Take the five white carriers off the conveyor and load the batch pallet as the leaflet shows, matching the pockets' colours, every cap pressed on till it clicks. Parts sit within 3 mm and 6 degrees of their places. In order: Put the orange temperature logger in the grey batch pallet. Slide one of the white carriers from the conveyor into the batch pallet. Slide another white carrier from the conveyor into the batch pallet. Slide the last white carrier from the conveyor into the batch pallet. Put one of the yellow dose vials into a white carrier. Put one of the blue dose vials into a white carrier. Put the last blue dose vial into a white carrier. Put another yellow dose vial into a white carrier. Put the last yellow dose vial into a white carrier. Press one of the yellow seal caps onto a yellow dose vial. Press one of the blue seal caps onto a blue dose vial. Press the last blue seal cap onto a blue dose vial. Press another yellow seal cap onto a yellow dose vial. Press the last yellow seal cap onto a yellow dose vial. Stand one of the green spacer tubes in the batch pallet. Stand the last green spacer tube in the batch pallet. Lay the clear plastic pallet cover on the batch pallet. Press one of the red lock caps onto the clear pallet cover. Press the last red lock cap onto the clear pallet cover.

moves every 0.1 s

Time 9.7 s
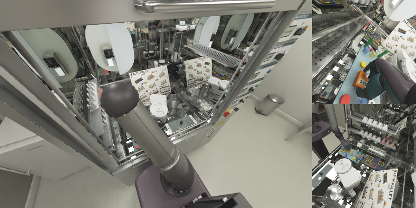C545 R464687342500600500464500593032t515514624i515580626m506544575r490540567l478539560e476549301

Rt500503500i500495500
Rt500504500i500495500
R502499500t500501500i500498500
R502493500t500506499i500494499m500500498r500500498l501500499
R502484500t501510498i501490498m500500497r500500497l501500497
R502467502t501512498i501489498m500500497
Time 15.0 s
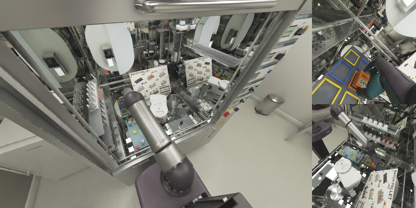C545 R431682434506600502457501590030t515516624i515577625m506545563r490542556l478542550e474587338

R502504499
R501507499
R501508499500500500500
R501507500
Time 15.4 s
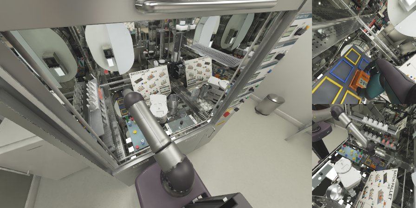C545 R431684434507600502457501590030t515516624i515577625m506545563r490543556l478542550e473588338

R501505500
R502504500
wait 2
Rt499509499i501491499
R503500500t500503500i501497500
Rt500499500i500501500
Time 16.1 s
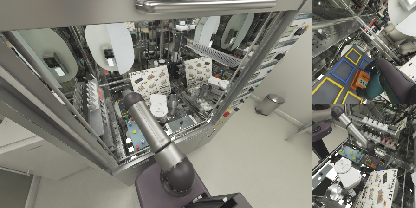C545 R431685434507600502457501590031t515515624i515577625m506545563r490543556l478542550e473589339

R503499499t500497500i500503500
R502492499t499495500i499505500
R501482496500500501500t500495500i500506500m500499505r500498503l500498504
R501468487499500504500t500497500i500504500m500498507r500497504l500499503
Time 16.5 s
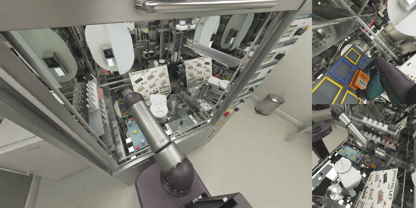C545 R431683434507600502457501590038t515511624i515582625m506544564r490542557l478541551e474588338

R501456475498499507500m500498508r500498506l501498506
R501452460497499511500m500500506l501499503
R501453448496498513500m500501504
R501458439495498516500r500500502l500500502
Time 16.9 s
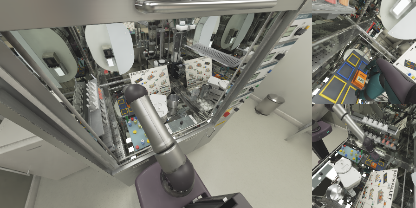C545 R431670424497600500456499590039t515509624i515584625m506543573r490540562l478539556e480571333

R501461435495498517500r500500502l500500503
R501463432494498518500m500500501r500500502l500500502
R501464431494498518500r500500502l501500502
R501464431494498518500
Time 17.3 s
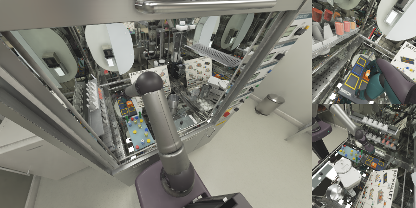C545 R430660406481598495455496589039t515509624i515584625m506544574r490540565l478539559e496554326

R500465431494498518500
R500465431494498518500
R500465432494498518500
R501465432494498518500
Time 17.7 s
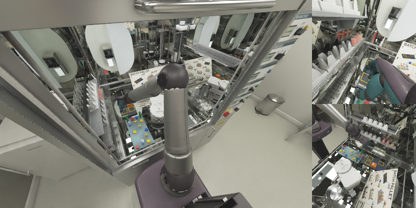C545 R429649384463592489455492589039t515509624i515584625m506544574r490540566l479539560e516546322

R501465433494497519500
R501465434495497518500
R500467438495498518500
R500472450496498515500
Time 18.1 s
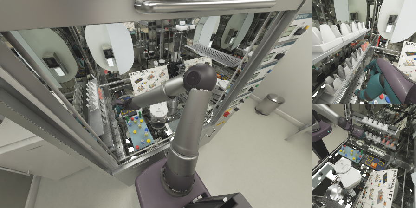C545 R428637361445582483455488588039t515509624i515584625m506544574r490540566l479539560e536546320

R500480463496499511500
R500487479
R500493489
hold
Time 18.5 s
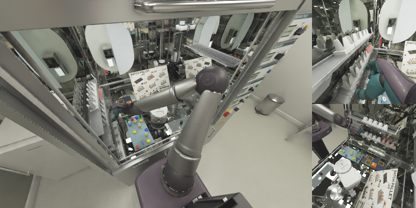C545 R428632352438576480455487588039t515509624i515584625m506544574r490540566l479539560e544548320

hold
R501499499500500501500
hold
hold
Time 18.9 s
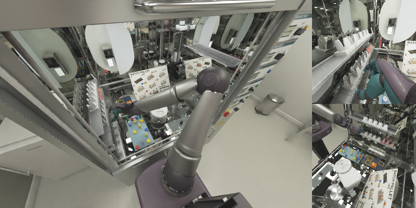C545 R428632351437575480455487588039t515509624i515584625m506544574r490540566l479539560e544548320

hold
hold
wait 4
Rt500505500i500495500
hold
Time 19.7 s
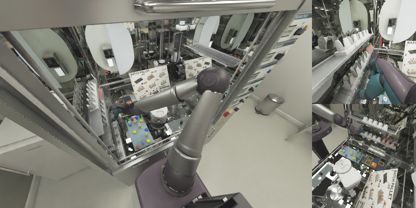C545 R428632351437575480455487588038t515510624i515583625m506544574r490540566l479539560e545548320

Ri500495500
Rt500504500i500497500
Ri501496500
Ri500499500
Rt500503500i500496500
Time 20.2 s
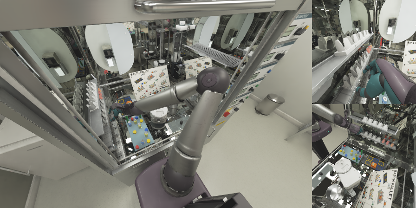C545 R428632351437575480455487588029t515516624i515576625m506544574r490540566l479539560e545548320

Rt499500500i500501500
Rt500499500i500501500
Rt500499500
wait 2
R495501496
R488504493
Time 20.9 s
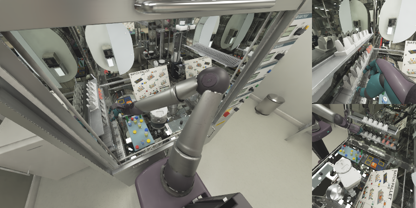C545 R428632351437575480455487588029t515516624i515577625m506544574r490540566l479539560e544548320

R476508489
R467512485e468507520
R466514484e467509522
R472515485e471510520
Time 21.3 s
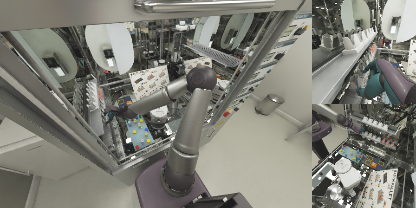C545 R419635348437575479455487588029t515516624i515577625m506544574r490540566l479539560e536550325

R481513489e478509516
R488510491e485507511
Re492505507
R498503496
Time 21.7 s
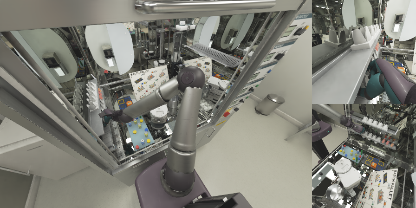C545 R413639345437575479455487588029t515516624i515577625m506544574r490540566l479539560e530552330

hold
hold
hold
Rt500505500i500495500
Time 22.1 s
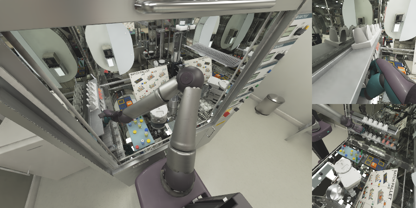C545 R413639344437575480455486588029t515517624i515577625m506544574r490540566l479539560e530553330

hold
Rt500505500i500495500
Rt500501500i500499500
Rt500505499i500495499m500500499r500500499l500500499
Rt501509498i501490498m500500497r500500497l500500497
Rt501511498i501488498
Ri501489498m500500497r500500497l501500497
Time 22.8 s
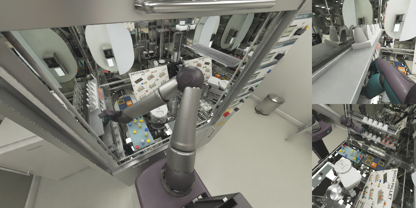C545 R413639344437575480455487588023t515521624i515573625m506544571r490540563l479539557e530553330

R501499499t500511498i501489498m500500497r500500497l501501498
R500496498m500500497l501501498
R500492498m500500497r500500497l500500498
R506491501m500500497l500500498
